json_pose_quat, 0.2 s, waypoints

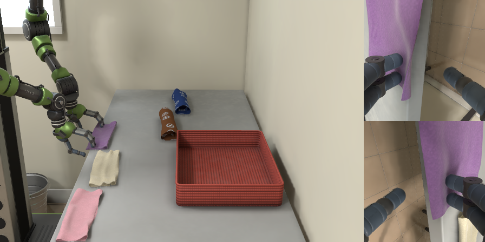R 289 -112 791, 73 -2 -68, 68 -2 73, 45, tips 0 -30 145, 12 31 147, -12 32 147. L 290 101 791, 73 -1 -68, -68 1 -73, 46, tips 0 31 146, 12 -32 147, -12 -33 147. Base. Camera 671 -1801 1587, 0 93 -37, 100 0 0
{"right": {"position": [0.289, -0.112, 0.791], "rotation": [0.286, 0.656, 0.640, 0.279], "gripper": 0.045, "thumb": [0.000, -0.030, 0.145], "index": [0.012, 0.031, 0.147], "middle": [-0.012, 0.032, 0.147]}, "left": {"position": [0.290, 0.101, 0.791], "rotation": [0.279, -0.644, 0.654, -0.284], "gripper": 0.046, "thumb": [0.000, 0.031, 0.146], "index": [0.012, -0.032, 0.147], "middle": [-0.012, -0.033, 0.147]}, "base": [0.000, 0.000, 0.000]}

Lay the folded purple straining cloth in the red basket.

{"right": {"position": [0.287, -0.112, 0.792], "rotation": [0.290, 0.654, 0.638, 0.284], "gripper": 0.037, "thumb": [0.000, -0.027, 0.145], "index": [0.012, 0.026, 0.147], "middle": [-0.012, 0.027, 0.147]}, "left": {"position": [0.288, 0.102, 0.792], "rotation": [0.285, -0.641, 0.652, -0.288], "gripper": 0.038, "thumb": [0.000, 0.027, 0.146], "index": [0.012, -0.028, 0.147], "middle": [-0.012, -0.029, 0.147]}}
